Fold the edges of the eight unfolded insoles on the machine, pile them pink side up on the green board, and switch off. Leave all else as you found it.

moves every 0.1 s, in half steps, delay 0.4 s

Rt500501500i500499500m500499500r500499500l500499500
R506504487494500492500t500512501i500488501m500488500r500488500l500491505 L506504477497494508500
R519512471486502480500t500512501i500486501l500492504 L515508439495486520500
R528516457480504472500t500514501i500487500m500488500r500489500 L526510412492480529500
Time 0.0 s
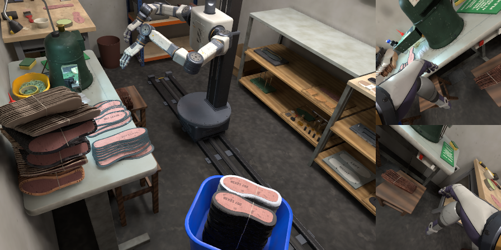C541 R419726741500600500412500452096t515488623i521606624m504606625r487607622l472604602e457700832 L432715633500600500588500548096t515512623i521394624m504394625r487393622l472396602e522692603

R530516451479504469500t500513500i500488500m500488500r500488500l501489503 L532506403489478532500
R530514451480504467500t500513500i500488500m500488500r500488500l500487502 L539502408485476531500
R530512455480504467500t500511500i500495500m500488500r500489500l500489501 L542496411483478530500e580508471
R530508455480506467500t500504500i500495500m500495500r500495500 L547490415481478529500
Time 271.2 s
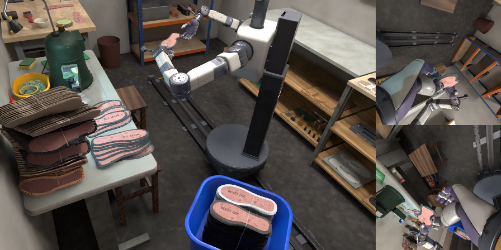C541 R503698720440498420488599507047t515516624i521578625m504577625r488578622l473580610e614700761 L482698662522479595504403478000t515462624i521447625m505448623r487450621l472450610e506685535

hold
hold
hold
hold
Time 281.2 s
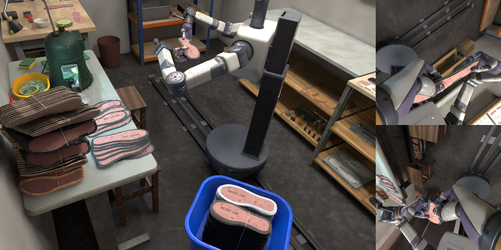C541 R507698690498498400486599499000t515538624i521554625m505551625r487547622l472549610e588703752 L512701661575486564502403477005t515464625i521444626m504445626r487447622l472442609e502689544

Lt501487495i500507497m500502499r501502499
Li499508497m500503499
Lr501503499
Lr500502499
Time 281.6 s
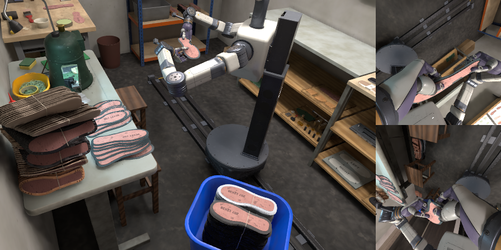C541 R507698690498498400486599499000t515538624i521554625m505551625r487547621l472549610e588703752 L512701660575486564502403477001t515463625i521446626m504447625r487450622l472449609e502689544

hold
hold
Rt499509497i500495498m500498499r500499500
Rt500502500i500499500m500499500r500499500
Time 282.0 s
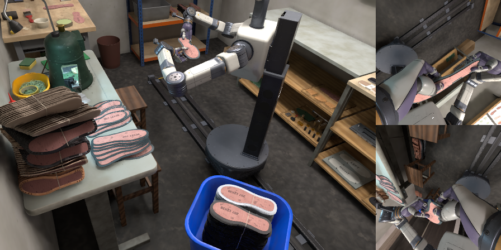C541 R507698690498498400486599499000t515538624i521554625m505551625r487547621l472549610e588703752 L512701660575486564502403477000t516461624i521446626m504448625r488450622l472450609e502689544

Rt500499500i500502500m500502500r500502500l500502500
Rt500497500i500504500m500504500r500503499l500504500
Rt500494500i500507500m500509500r500509500l500507500
Rt500481499i500522500m500521500r499523501l500524500
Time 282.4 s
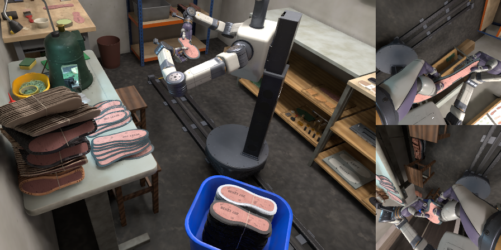C541 R507698690498498400486599499000t515538624i521554625m505551625r487547622l472549610e588703752 L512701660575486564502403477000t515462624i520446626m504448625r487451621l472450609e502689544

Rt500481500i500517500m500517500r499528501l499523501
Rt500487500i500514500m500513500r501519500l501519500
Rm500508500r501509499l501510499
hold
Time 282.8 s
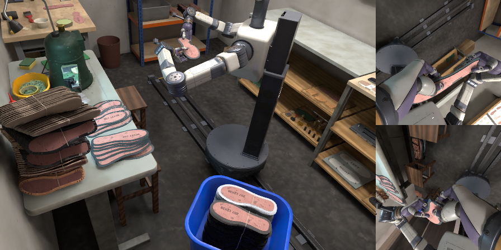C541 R507698690498498400486599499008t515534625i521558625m505556625r487551621l472553610e588703752 L512701660575486564502403477000t515461624i520446626m504448625r487451621l472450609e502689544

hold
hold
hold
hold
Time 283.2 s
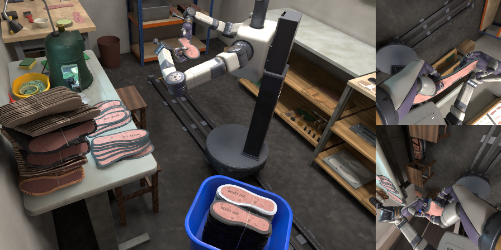C541 R507698690498498400486599499045t515516625i521577626m505575625r487577622l472578610e588703752 L512701660575486564502403477000t515461624i520446626m504448625r487451621l472450609e502689544

R500500506
R502500526
R501500547
R501500558
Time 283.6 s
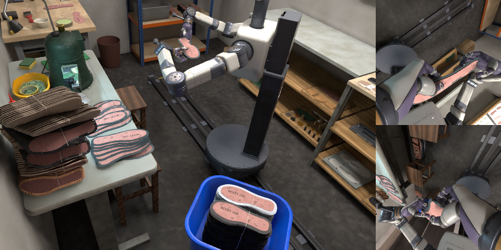C541 R507698690498498400486599499047t515516625i521578626m504578625r487578621l472580609e588703752 L512701660575486564502403477000t515461624i520446626m504448625r487451621l472450609e502689544

R500502559 L498498495498494499500
R500502559 L495498479497472501500
R501500551 L488498462497452501500
R503498529 L482498449497444501500
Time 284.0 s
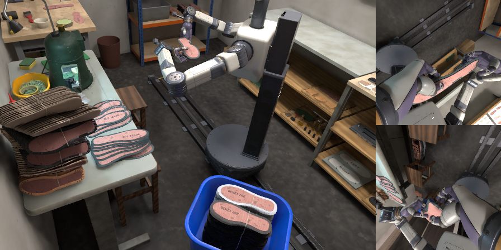C541 R507698696498498400486599499047t515516625i521578626m504578625r487578621l472580609e590701753 L512701660575486564502403477000t515461624i520446626m504448625r487451621l472450609e502689544

R501498509 L471496443497442501500t500489496
L458496439497442501500
L450496432498442499500
L442496425498442499500
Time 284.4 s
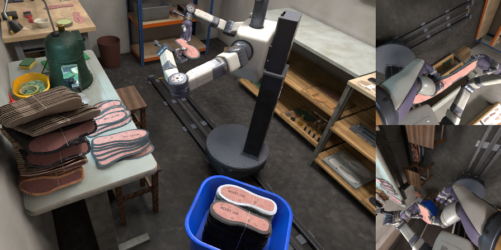C541 R507698707498498400486599498047t515516625i521578626m505578625r487578621l472580609e591700755 L510701656560488579507402479000t515461624i520446626m504448625r487451621l472450609e509685531

L433496418498442499500
L425496412496442499500
L420496408497444497500
L417496405499446497500
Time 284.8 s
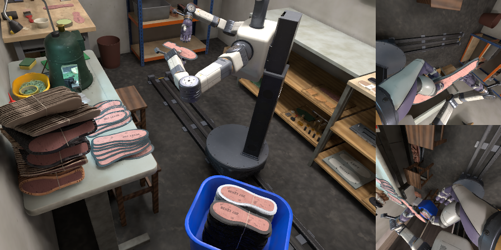C541 R507698707498498400486599499047t515516625i521578626m505578625r487578621l472580609e591700755 L500700644524489597515402486000t515461624i520446626m504448625r487451621l472450609e523676515

L417498403499448497500
L418498401498450499500
L418498400498450499500
L418498400499452497500
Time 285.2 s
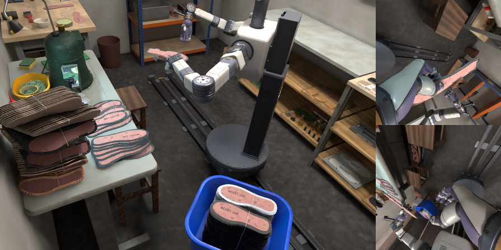C541 R507698707498498400486599499047t515516625i521578626m505578625r487578621l472580609e591700755 L485699629489491599518402493000t515461624i520446626m504448625r487451621l472450609e533670507

L418498400499454497500
L418498400499454497500e518498491
L420496400499454497500e510504495
L420496400499456497500
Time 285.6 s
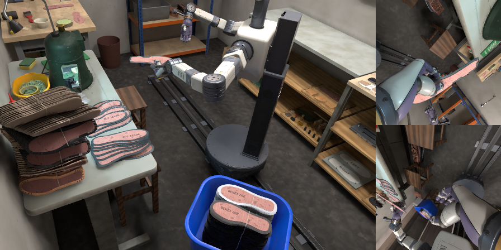C541 R507698707498498400486599499047t515516625i521578626m504578625r487578621l472580609e591700755 L466699606452492588518402501000t515461624i520446626m504448625r487451621l472450609e544663502

L423498399499456497500
L423498399501456498500
L425498400501456498500
L423498399499456497500
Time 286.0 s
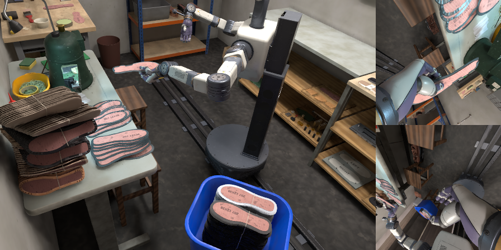C541 R507698707498498400486599499047t515516625i521578626m505578625r487578621l472580609e591699755 L448698586428494569515401507000t515461624i520446626m504448625r487451621l472450609e546663501

L422498396499456497500
L422496396501456498500
L423496399501456498500
L425496400501454498500
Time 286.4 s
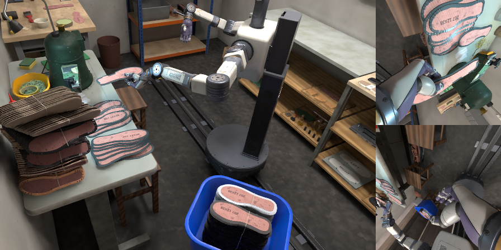C541 R507698707498498400486599499047t515516625i521578626m504578625r487578621l472580609e591700755 L434698567412495548511401510000t515461624i520446626m504448625r487451621l472450609e545663502

L423498399501454498500
L421498398501452498500
L429498412501458498500
L457498447501474498500
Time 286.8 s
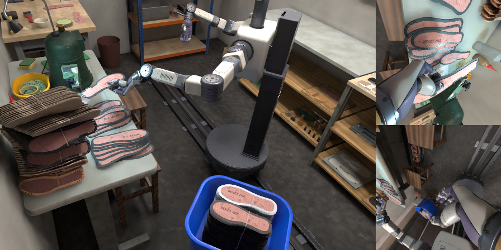C541 R507698707498498400486599499047t515516625i521578626m505578625r487578621l472580609e591700755 L418698545402497520506401513000t515461624i520446626m504448625r487451621l472450609e539666504

L485500482
hold
Lt499489497i500509497r500501500
hold
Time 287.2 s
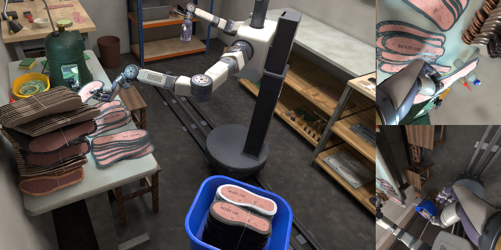C541 R507698707498498400486599499047t515516625i521578626m505578625r487578621l472580609e591699755 L402697522401498486500401514000t515461624i520446626m504448625r487451621l472450609e526672512

hold
L499500502
hold
hold
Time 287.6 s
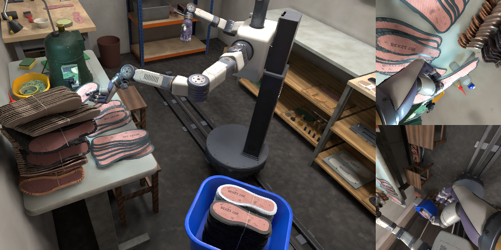C541 R507698707498498400486599499047t515516625i521578626m505578625r487578621l472580609e591699755 L401697522401498485499401514000t515462624i521447626m504448625r487451622l472450609e525672513

hold
hold
hold
hold
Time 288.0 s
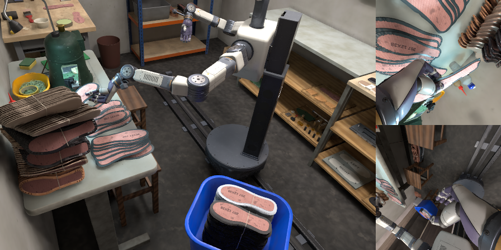C541 R507698707498498400486599499047t515516625i521578626m505578625r487578621l472580609e591700755 L401697522401498485499401514000t515462625i521447626m504448625r487450622l472450609e525672513

hold
hold
hold
hold
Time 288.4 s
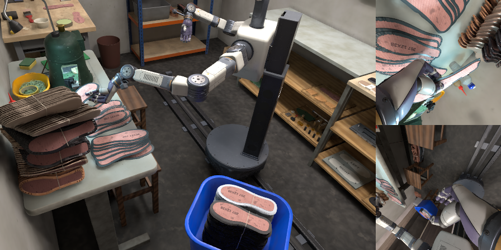C541 R507698707498498400486599499047t515516625i521578626m504578625r487578621l472580609e591700755 L401697522401498485499401514000t515462625i521447626m504448625r487450622l472450609e525672513

Lr501503499
hold
hold
hold
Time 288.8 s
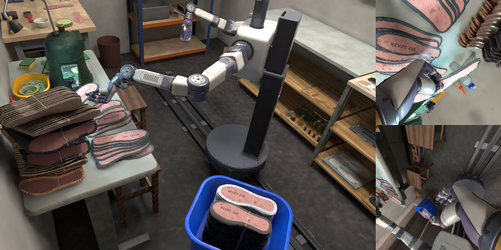C541 R507698707498498400486599499047t515516625i521578626m504578625r487578621l472580609e591700755 L401697522401498485499401514000t515462625i521447626m504448625r487450622l472450609e525672513

hold
hold
hold
hold
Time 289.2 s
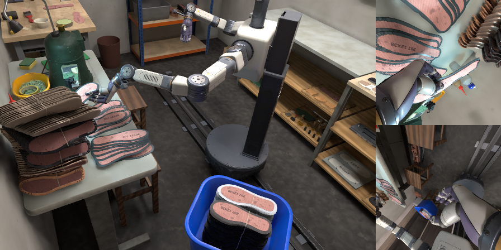C541 R507698707498498400486599499047t515516625i521578626m504578625r487578621l472580609e591700755 L401697522401498485499401514000t515462625i521447626m504448625r487451622l472450609e525672513

hold
hold
hold
hold
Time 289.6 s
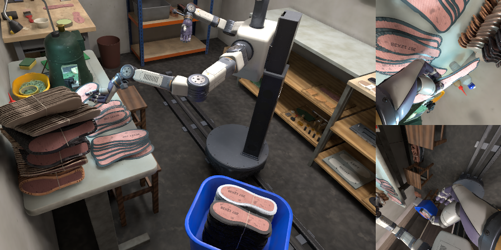C541 R507698707498498400486599499047t515516625i521578626m504578625r487578621l472580609e591700755 L401697522401498485499401514000t515462625i521447626m504448625r487451622l472450609e525672513

hold
Lt501488496
hold
hold
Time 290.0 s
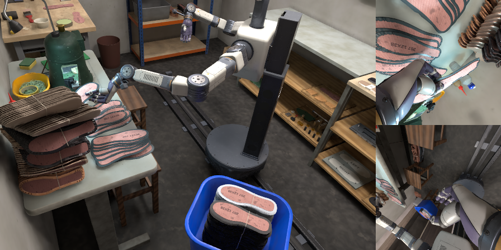C541 R507698707498498400486599499047t515516625i521578626m505578625r487578621l472580609e591700755 L401697522401498485499401514000t515462625i521447626m504448625r487451622l472450609e525672513

hold
hold
L476500490499498502500
L452502479
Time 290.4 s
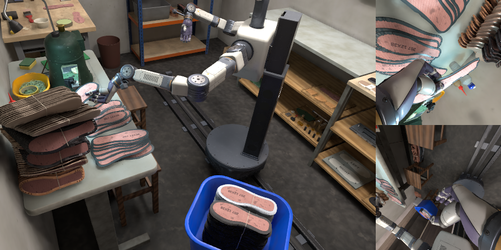C541 R507698707498498400486599499047t515516625i521578626m504578625r487578621l472580609e591700755 L401697522401498485499401514000t515462625i521447626m504448625r487451622l472450609e525672513

L438504476499498502500e453508539
L438502476499498502500
L439498475499496504500
L440502477499494502500
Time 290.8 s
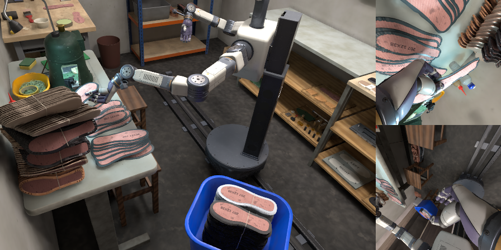C541 R507698707498498400486599499047t515516625i521578626m505578625r487578621l472580609e591700755 L400697521401498484500401514000t515462625i521447626m504448625r487451622l472450609e524673513

L438502485499486502500
L440502496499478502500
L464500513499476502500
L490500522498478499500
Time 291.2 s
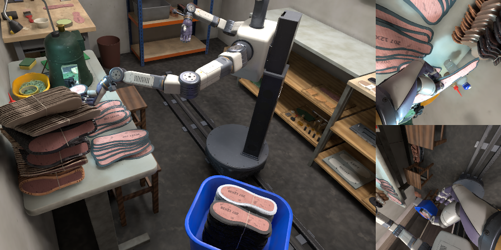C541 R507698707498498400486599499047t515516625i521578626m504578625r487578621l472580609e591700755 L386698515402496482501401514000t515462625i521447626m504448625r487451622l472450609e512675525

L506504519498484499500
L506506513500490500500
L505508510500492500500
L502502511500492500500
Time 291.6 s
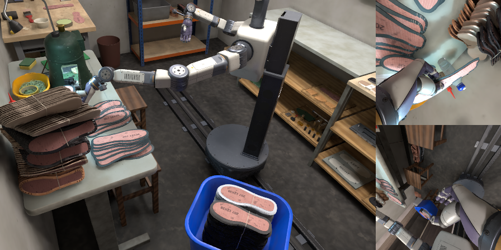C541 R507698707498498400486599499047t515516625i521578626m505578625r487578621l472580609e591700755 L377698515404495471500401515000t515462625i521447626m504448625r487451622l472450609e503676538

hold
hold
hold
hold
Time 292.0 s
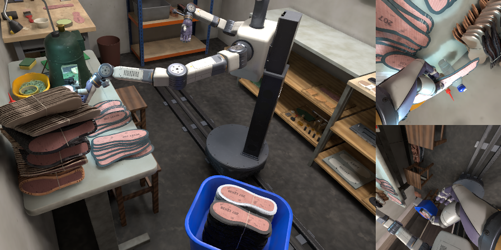C541 R507698707498498400486599499047t515516625i521578626m504578625r487578621l472580609e591700755 L378699517407496462499401515000t515462625i521447626m504448625r487451622l472450609e501676540

hold
hold
hold
L503500499
